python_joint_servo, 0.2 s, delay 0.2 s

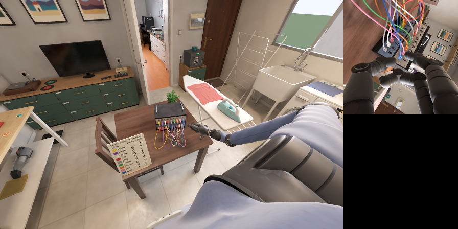R joints 5 78 -65 99 39 3 47, 641 -581 912, 92 27 -29, 16 42 89, 0, tips 0 -22 169, 15 19 178, -15 -25 119. Torso joints 918. Base. Camera 123 -55 1739, 61 -39 -69, -54 -84 0
arm.servo_j([0.091, 1.364, -1.139, 1.735, 0.684, 0.055, 0.818])
arm.gripper.move(0.000)
arm.move_thumb(0.000, -0.022, 0.169)
arm.move_index(0.015, 0.019, 0.178)
arm.move_middle(-0.015, -0.025, 0.119)
torso.move(0.918)
base.move(0.000, 0.000, 0.000)

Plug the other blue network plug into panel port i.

arm.servo_j([0.102, 1.348, -1.111, 1.765, 0.594, -0.041, 1.573])
torso.move(0.917)
